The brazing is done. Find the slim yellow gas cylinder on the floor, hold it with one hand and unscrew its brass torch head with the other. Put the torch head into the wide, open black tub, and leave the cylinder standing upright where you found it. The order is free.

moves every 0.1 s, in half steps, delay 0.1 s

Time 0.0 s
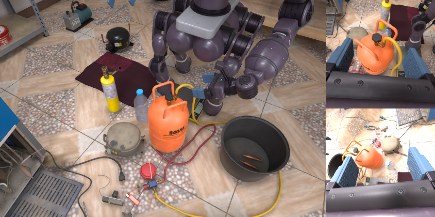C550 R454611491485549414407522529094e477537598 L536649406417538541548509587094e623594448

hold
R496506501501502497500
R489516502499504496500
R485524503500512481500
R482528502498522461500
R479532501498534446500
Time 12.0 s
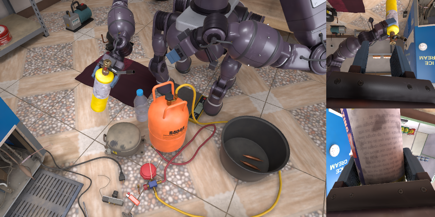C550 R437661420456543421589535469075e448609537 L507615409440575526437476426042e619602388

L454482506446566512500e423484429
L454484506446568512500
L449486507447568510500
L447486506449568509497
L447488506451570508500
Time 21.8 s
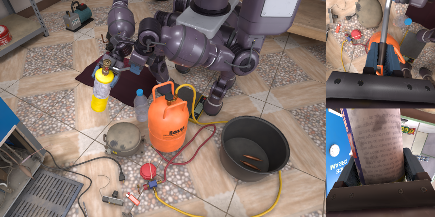C550 R437661420456543421589534469075e448609537 L475634412468594511527497596015e573620410

hold
hold
L498500501500500500526
hold
hold
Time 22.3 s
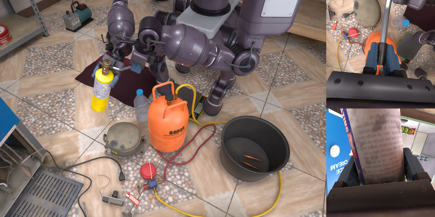C550 R437661420456543421589534469075e448609537 L475634412468594512526497597015e572620410

hold
hold
hold
hold
L486492504
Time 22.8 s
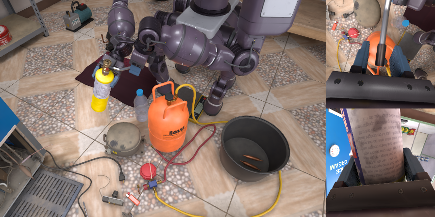C550 R437661420456543421589535469075e448609537 L475634412468594511526497597041e572620410

L468482509498502501500
L437470517495516503500e428494525
L413458523489534505500e400486534
L409458526478564507500e404470488
L423466521469590511500e424458438
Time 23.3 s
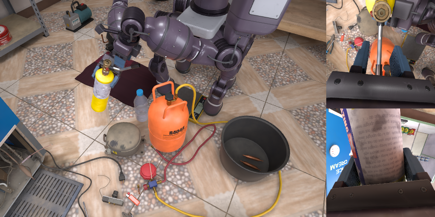C550 R437661420456543421589535469075e448609537 L458626417468594512551507586041e553616412

L453482512465600513500e454458418
L479492504465604513500e479460416
L494496499465606513500e493460419
L500500500465606513500
L503500501465604513500e495456427
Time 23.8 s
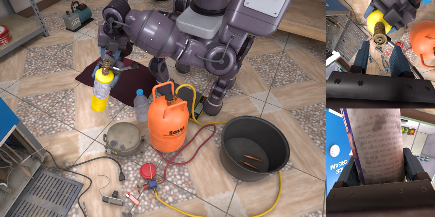C550 R437661420456543421589535469075e448609537 L450623419468594511595532500041e546605391

L503500498465604513500
L503500498465604513500
L503500501466604510500e488448441
L502498499466604510500
L501498497465604513500
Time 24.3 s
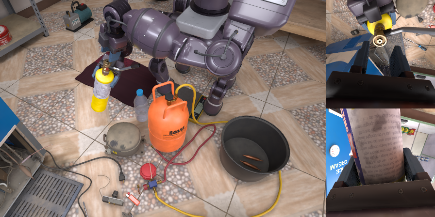C550 R437661420456543421589534469075e448609537 L451623419468594511544525414041e542591374

L502500499465604513500e483442456
L503500501464604511500
L502498499464604511500
L503498501465604513500e479442468
L500498500465604513500
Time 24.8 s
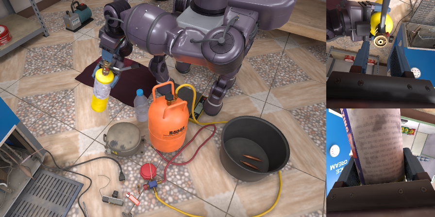C550 R437661420456543421589535469075e448609537 L451624419467594511449492414041e537575364

L500500500464604511500
L502500499464604511500
L502498499465604513500e476440482
L503498501465604513500
L501498502464602511500
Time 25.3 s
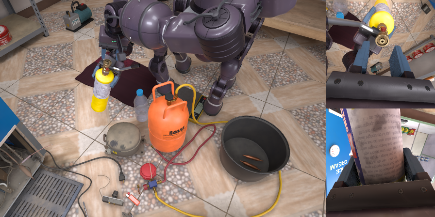C550 R437661420456543421589535469075e448609537 L451624419467594511406466502041e531560359

L500498500464602511500
L500498500464604511500e472438497
L502500499464604511500
L503498501464604511500
L503498501467598512500
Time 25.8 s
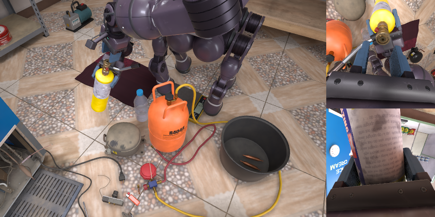C550 R437661420456543421589535469075e448609537 L452624419467594511457475587041e523544359

L500498500470588510500e473448510
L500500500478566507500
L500500500486542504500
L503500501494520502500
L500498500498506501500
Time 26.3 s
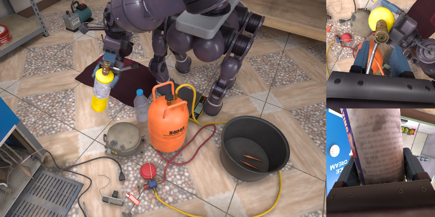C550 R437661420456543421589535469075e448609537 L452624419468594512510491599041e519535361

hold
hold
L515506497498502501500
L533512493498506501500
L558524486497510502500
L573532481496514501500
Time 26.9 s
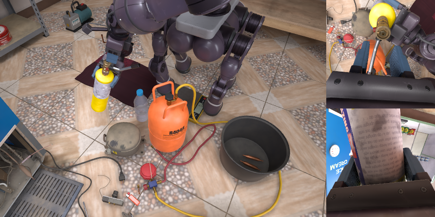C550 R437661420456543421589535469075e448609537 L456626417467594512513492599041e523536358

L579534482496514501500
L572530482496514501500
L553522487497510502500
L533512493498506501460
L515506497
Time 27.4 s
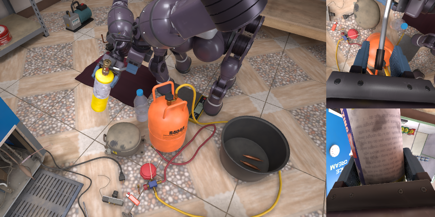C550 R437661420456543421589535469075e448609537 L474634413467594512525496597041e533540351

L504502499
hold
hold
hold
hold
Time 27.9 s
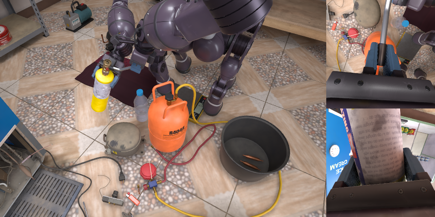C550 R437661420456543421589534469075e448609537 L475634413468594512525496597015e534540351

Le481478508
Le467460515
Le462456518
Le463458520
L501500502500498500500e469466518
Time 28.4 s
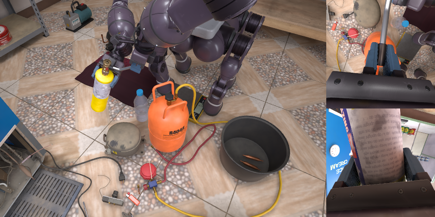C550 R437661420456543421589535469075e448609537 L475634413468594512525496597015e526531355

L503498512502488499500e487492509
L507498529508472497500
L506496553517450494500
L500492574525430491500
L487484587530416490500
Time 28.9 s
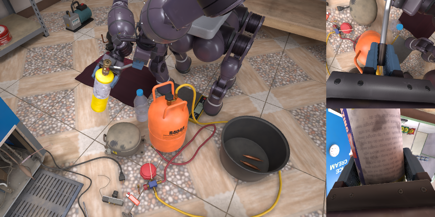C550 R437661420456543421589534469075e448609537 L476633421468594511496487599015e526541356

L472480590532408491500
L454474583534406490500
L440470573534406490500
L427468557532406491500e474562552
L419468543532406491500e473552553
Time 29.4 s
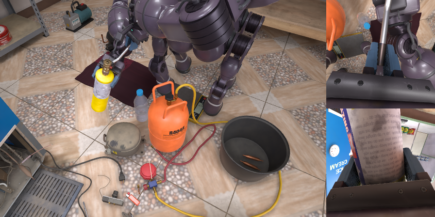C550 R437661420456542421589534469075e449609537 L465627443468594511421467552015e522563367

L411466525534406490500e478546550
L409466507534406490500e481540548
L408468486532406491500e482532543
L409472471532406491500e486526538
L418478451532404491500e491522530
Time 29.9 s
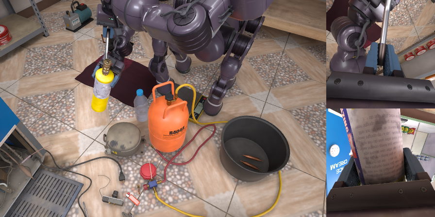C550 R437661420456543421589534469075e448609537 L440618445468594511411475461015e517573380

L426482438532404491500
L439488425532406491500
L454492415530406490500
L471500407531404489500
L487506403531404489500e523518492
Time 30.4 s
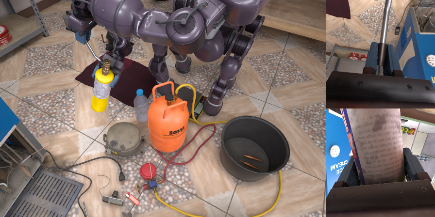C550 R437661420456543421589534469075e448609537 L424615425468594511476504403015e518578384

L506512403531404489500e535524484
L522516405530404490500e544532483
L540524414530406490500e555542486
L554526422531406489500e566540481
L569530438531406489500e576546484
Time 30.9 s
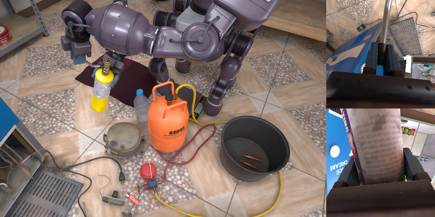C550 R437661420456543421589534469075e448609537 L429620400468594512562530427015e531588380

L578532452531406489500e582554497
L589534471530406488500
L592532488530406488500
L594530508530406488500
L590528525530406488500
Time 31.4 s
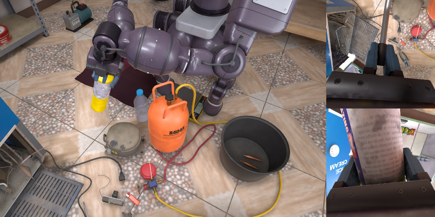C550 R437661420456543421589535469075e448609537 L452628391468594512594531514015e555605386

L586524544533406488500e574564581
L577520560531408489500e563558593
L559512569528414489500e545546599
L544506567527424490500e534528574
L527502552519446492500e520514542
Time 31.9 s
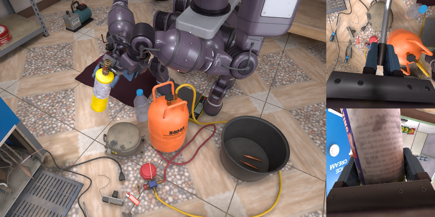C550 R437661420456543421589534469075e448609537 L472633405468594511549507587015e570619409

L513500535512468497500e509508518
L506492517506486498500e502502503
L505486504
L504480499
L504482499
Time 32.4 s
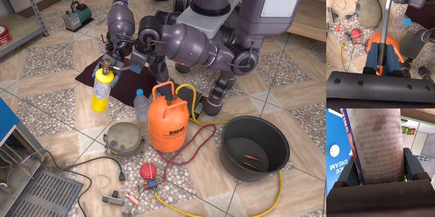C550 R437661420456543421589534469075e448609537 L476632411468594511530499595015e572620411

L504488499
hold
hold
L500494500
L506478498
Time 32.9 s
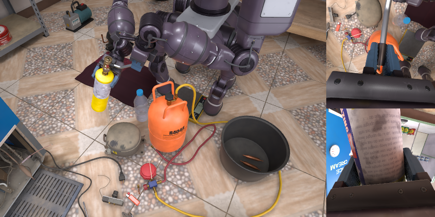C550 R437661420456543421589534469075e448609537 L477630411468594511530499595015e572620411

L514460489
L528454455495504496500e505488461
R499496503 L539462417489508490500e514480434
R495496508500500500500 L542490385481512486500e522472416
R489498519499500498500 L541522368475518480500e529466412
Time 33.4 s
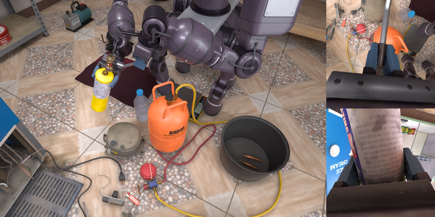C550 R437661420456543421589534469075e448608537 L483621398473596507534503594015e574616398

R477500534498500494500 L548538364473520477500e539460417
R466500551496500491500 L563540373475518476500e551460428
R454502568495498489500 L590538401478518476500e577466445
R447508580495498484500 L616536429480518477500e599472465
R449518583495500484500 L632524464481516479500e613474484
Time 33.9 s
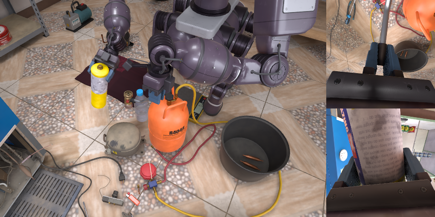C550 R428662433462544419592523469075e447600550 L502632366496599487553513584015e591606381

R459532579495500484500 L634516494481514479500e617470496
R474544570496500486500 L619510511485512481500
R487550556497502488500e632538483 L598506515490510485500
R494552549498502489500e589530471 L590506518493510485500
R494558547497500492500e566528462 L603506519492510484500
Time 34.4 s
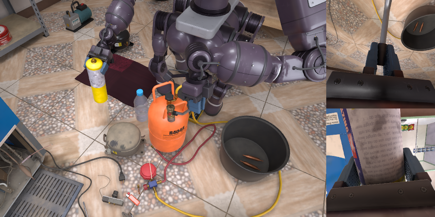C550 R420674452469546416595506469075e476606551 L534636365511596473565514575015e618598381

R503578553499500491500e558530453 L625508524490510480500
R509590554498500494500 L641512525489512479500
R511594550e512528449 L642518524490512478500e606422520
R512586545e483520463 L641528518491510479500e593418518
R510580541e471518466 L636544512492508481500e579424518
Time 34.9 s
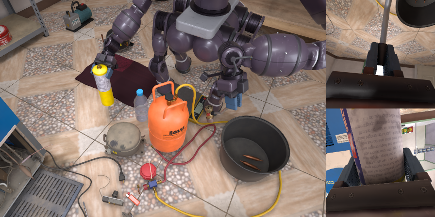C550 R422697466472545415595501469075e483614537 L570640371525589461575507566015e646579386

R508570535e467518467 L628562505494508483500e558440520
R505560526e463516465 L617578493494508483500e540466517
R500550519e464516464 L604592485496506486500e522486519
R500540512e470516462 L590602480e514504517
R501528504e477512468 L575594483e506512517
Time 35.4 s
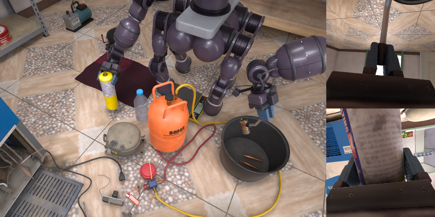C550 R423715473472545415595501469075e474618526 L602661369535582454579500561015e655571392

R501516502e484510479 L560578485e503516515
R500506500e492506491 L543556489e499514510
L526536493
L512518497
L504504499
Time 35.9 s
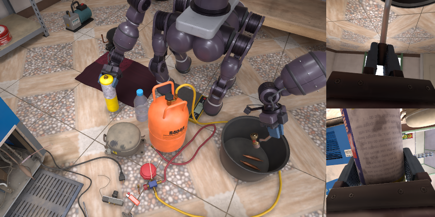C550 R423718473473545415595501469075e472619523 L615678366535582454579500561015e655575395

hold
hold
R501496502
hold
hold
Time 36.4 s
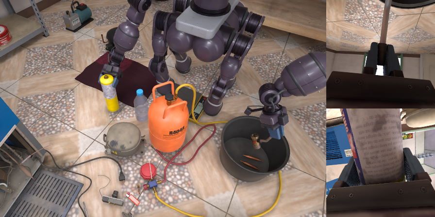C550 R424718473472546416595501469075e473619523 L615679366535582455579500561015e655575395

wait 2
R501496502
hold
L500500500
hold
R500496500500500500519
R499500498 L500506500
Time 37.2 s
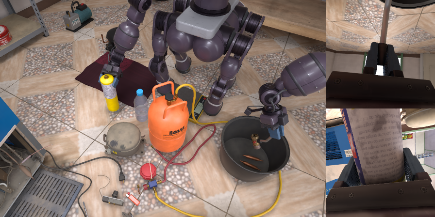C550 R424718473472546416595501469075e473619524 L615679366535582455579500561015e655575395

L500516500
L500534500
L498552501
L498566501e474546515
L498570501e468548514
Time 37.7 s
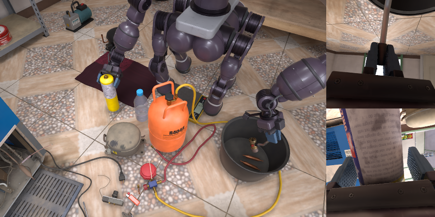C550 R424718473472546416595501469094e473619523 L615690366535582455579500561015e650584398

L500572500e465550516
L501572502e463550517
R502498506 L498572501e458548516
R506494517 L498572501e455548515
R513482539 L498570501e450548516
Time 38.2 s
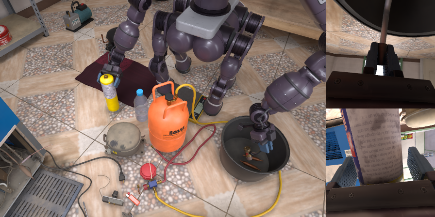C550 R424717475472546415595501469094e474619525 L615711365535582454579500561015e639598403

R520466563 L501570502e446546516
R519450566505500497500 L499560498e447542513
R520440556513500494500 L499552503e450536511
R516432540519500492500 L499544503e453530509
R509424525525500491500 L498534501e458524506
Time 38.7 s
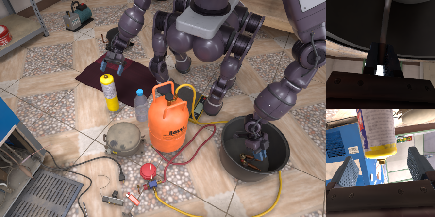C550 R429704490474555420595500469094e484607549 L615727366535582454579500561015e624609406

R506426513526500493500 L498528501
R506444506518500495500 L500518500
R505468504509500496500 L500510500
R501486502
R500496500
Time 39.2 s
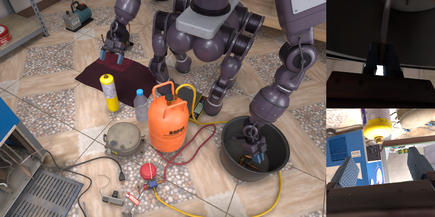C550 R430691492476567430595501469094e475592567 L615732366535582455579500561015e618612407

hold
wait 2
L500500500500500500536
hold
L500500500
hold
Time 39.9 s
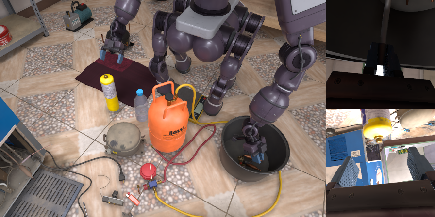C550 R430691492477567430595500469094e476593566 L615732366535582454579500561015e618612407

hold
hold
hold
hold
hold
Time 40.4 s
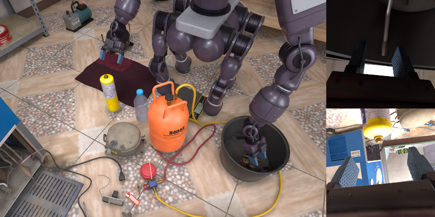C550 R430691492477567430595500469094e476593566 L615732366535582455579500561051e618612407

L500492500
L500484500
L500466500
L499448498
L502428499e575450483
